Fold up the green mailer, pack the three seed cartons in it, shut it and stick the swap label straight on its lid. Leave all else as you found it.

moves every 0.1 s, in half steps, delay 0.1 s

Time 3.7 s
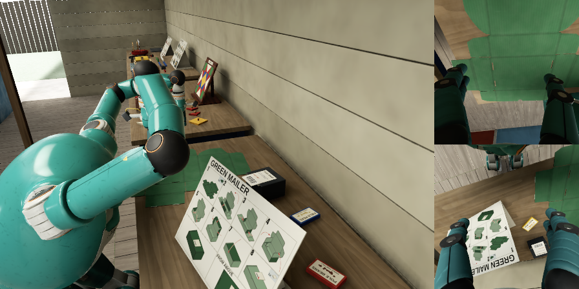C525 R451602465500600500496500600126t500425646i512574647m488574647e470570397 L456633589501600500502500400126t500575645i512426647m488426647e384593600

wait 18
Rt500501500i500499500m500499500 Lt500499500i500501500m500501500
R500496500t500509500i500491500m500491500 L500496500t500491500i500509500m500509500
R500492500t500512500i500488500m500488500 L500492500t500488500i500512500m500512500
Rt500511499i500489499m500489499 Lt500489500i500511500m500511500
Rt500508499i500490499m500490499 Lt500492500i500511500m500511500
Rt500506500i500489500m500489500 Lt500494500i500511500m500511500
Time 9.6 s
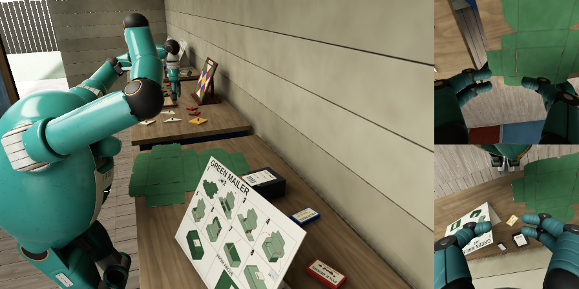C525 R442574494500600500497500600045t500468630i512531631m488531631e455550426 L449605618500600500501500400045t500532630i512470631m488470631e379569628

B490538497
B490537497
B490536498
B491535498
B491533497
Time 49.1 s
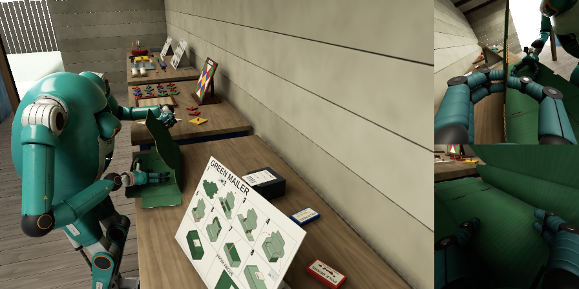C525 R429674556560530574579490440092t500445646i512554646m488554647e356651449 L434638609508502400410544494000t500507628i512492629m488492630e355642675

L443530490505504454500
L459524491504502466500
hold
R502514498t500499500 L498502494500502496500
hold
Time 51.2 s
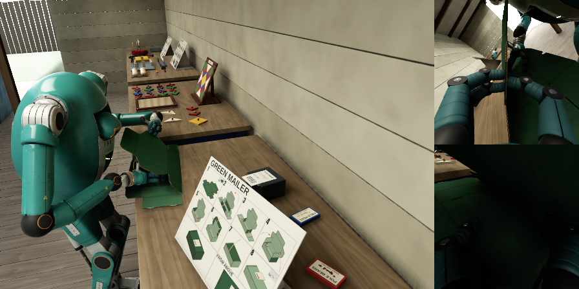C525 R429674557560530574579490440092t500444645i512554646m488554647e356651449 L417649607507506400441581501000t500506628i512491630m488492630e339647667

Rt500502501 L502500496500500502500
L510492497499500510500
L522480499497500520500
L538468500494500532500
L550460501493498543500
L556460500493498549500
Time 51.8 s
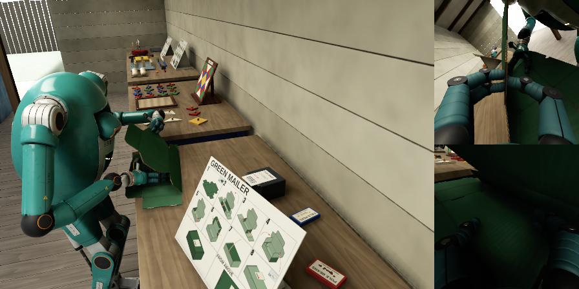C525 R429674557560529574579490440092t500445646i512554646m488554647e356651449 L422645608507504400430572498000t500506628i512491630m488492630e343646670

L558464502493496549500e558476528
L558472502495498546500
Rt500501500 L558478502495498544500
Rm500499500 L560484502495498544500
L562486502497498544500
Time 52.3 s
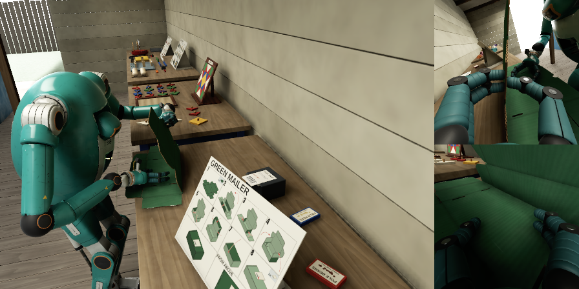C525 R429674557560529574579491440091t500446646i512554646m488555646e355651449 L437636609508501400407536493000t500506628i512491630m488492630e359641676

L560490504497498542500
L558494504497496540500
Rm500497501 L554496505496496538500
Rt500499500 L550498503498498536500
L546504503498498534500
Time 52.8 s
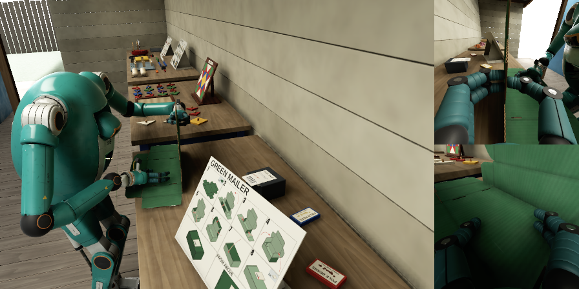C525 R429674557561529574579490439091t500446646i512554646m488556646e355651449 L451634610509500400400502491000t500506628i512491630m488492630e373637678

Rm500496501 L540506503498496530500
L524504502499498518500
hold
Rt500498499
Rm500495500 L502498500502498502500
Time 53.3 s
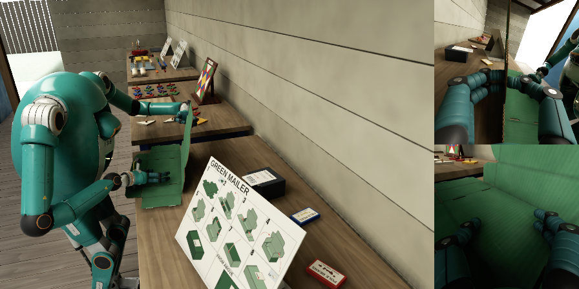C525 R429673557561529574578490439091t500446646i512554646m488555647e355652450 L460635611510500401403478490000t500506628i512492630m488492630e380635677

hold
Rt500498500
Rm500495501 L500500500t500488490i500509495m500509495
Lt500496497i500503499m500503499
L500500500t500501500i500499500m500499500
Lt500502500i500498500m500498500
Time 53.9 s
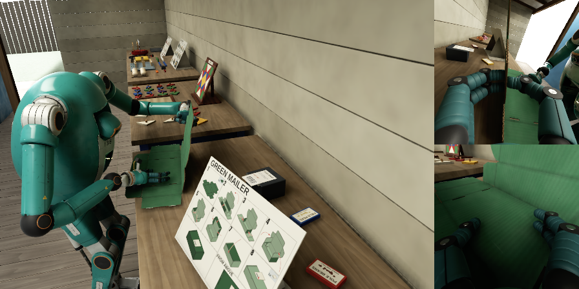C525 R429674557561529574578490439092t500445645i512554646m488555646e355652450 L460635611511500401403477489000t500507628i512491630m488491630e379635677

Rt500498500 Lt500503500i500497500m500497500
Lt500504500i500496500m500496500
Lt500511501i500491500m500491500
hold
Lm500495500
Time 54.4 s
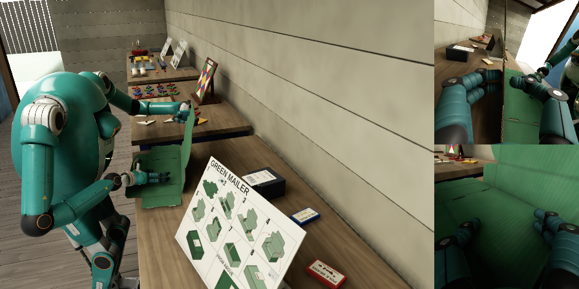C525 R429674557561529574578490439091t500445645i512554646m488554647e355652450 L460635611511501401403477489014t500516629i512484630m488484631e380635677

L500502500498500500500
Rt500497500
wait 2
Rm500495500
hold
Rt500497500
hold
R498514496 L500500504t500502500i500498500m500499500
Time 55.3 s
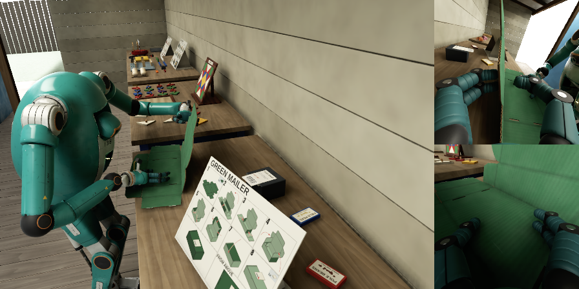C525 R430674557561529574579490439091t500445645i512554646m488553646e355652449 L460635611511500401403477489022t500520629i512480630m488481631e379635677

R497514490m500496501 L497500522
R495512482496502500500 L495500544t500503500i500497500m500497500
R495510478t500498500 L493500555i500499500e491482519
R495504478494500502500t500501500i500499500m500499500 L489500553504504496500t500504500i500497500m500496499
R501484480492496505500t500506501i500496501m500498500 L478502539522520473500m500496499
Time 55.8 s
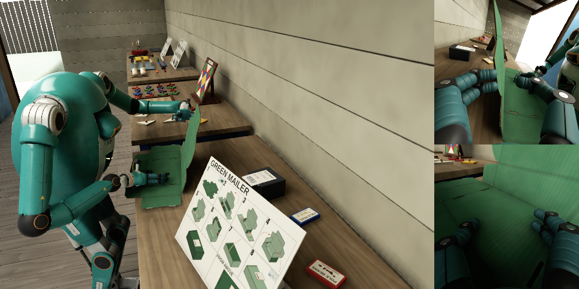C525 R429674554562529573578490438092t500443646i512554646m488550647e353651448 L459635619511500401403477489027t500523629i512478630m488479631e378633679

R507462484488490505500t500513501i500491501m500494500 L468504528539534449500t500503500i500497500m500496500
R515458485483476509500t500522499i500484500m500486499 L469504518539536447500t500504500i500495500m500495500
R521472479477464514500t500530496i500476498m500478498e648390432 L475506512533532458500i500496500
R524478474473460516500t500494499i500501499m500502499e647370447 L478506507530528462500
R524476474473460512500t500496500i500500499m500501500e632362466 L480506505528526462500t500505501i500495501m500495501
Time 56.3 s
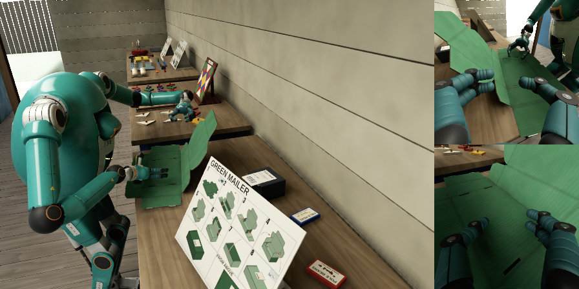C525 R431667550547543577588488453054t500466645i512537647m488537646e375635435 L451637626491528404402513513038t500528629i512473630m488473630e382624684

R524478472472458504500t500487501i500510501m500510501e611362481 L480504503528526462500t500505501
R524478472472458498500t500495500m500505500e588374496 L480504501528526462500
R526476472472458494500t500498498i500503499m500503499e575384507 L480504499530528460500
R526476472469450482500t500503499i500498499m500498499e561400514 L478506493535534452500t500504505i500494506m500495506
R524476470468440468500t500502496i500498495m500498495 L475508488540542441500t500503504i500496505m500496505
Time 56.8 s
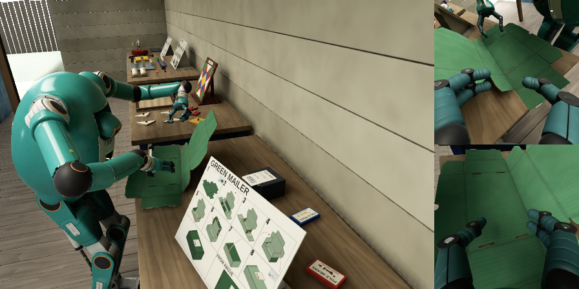C525 R437662542516564575598483494070t500456645i512543647m488543646e403601431 L446639627485557419419539543048t500533630i512468631m488468631e382618687

R522476471467434458500t500503500i500498500m500498500 L477506479544546437500t500506509i500495509m500495509
R520480471467432454500t500509499i500494500m500494500 L478506473546546437500i500499502m500498502
R520480471469430454500t500502495i500497494m500497494 L482506467548548435500t500507509i500492509m500492509
R520478469469428456500t500502497i500499499m500499499 L486506465544548437500t500506506i500492507m500492507
R518476469469426458500t500507499i500495499m500495499e519464515 L492504474528532460500
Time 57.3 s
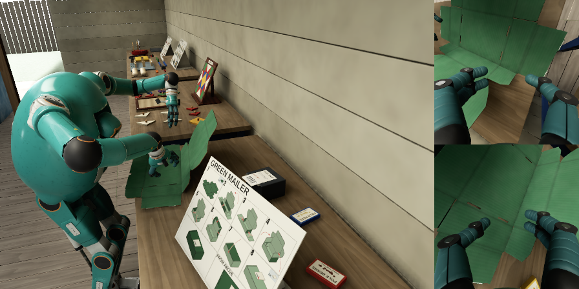C525 R443656533503581558570457557055t500464642i512537643m488537643e410587434 L440641622502590456473543586064t500541641i512460641m488460641e382610690

R514474471467426460500t500499497i500498493m500498493e519462517 L497502490509510485500
R512476473468426464500t500498494i500499493m500499493e517468517 Lt500501501
R512476475468424466500t500498493i500501493m500501493e517472517 L500500502500500500500t500501500
R511480477470424466500t500500496i500498494m500498494e517474517 Lt500501500
R507482480470428470500i500496495m500496495
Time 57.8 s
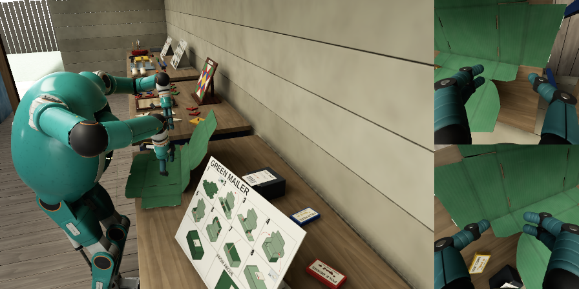C525 R447649525503594534499466594053t500464635i512534635m488534635e415578438 L440642619514593467493534594076t500546646i512454646m488454646e383608691

R503488486481454481500t500501498
R502494496494482492500t500503496
Rt500504498i500499500m500499500
Rt500504501i500496499m500496499
Rt500500501i500500501m500500501
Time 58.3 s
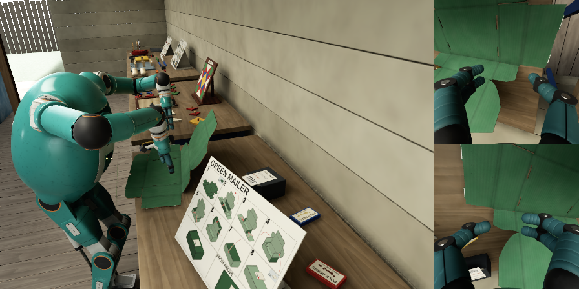C525 R448647522508597522461483590046t500467630i512530630m488530630e416574440 L440642619514593467493534594076t500547645i512454646m488454646e383609691

Rt500500499i500499500m500499500 B493500503
Ri500502500m500502500 B479500509
B464500516
Rt500500499 B452500521
B445500524
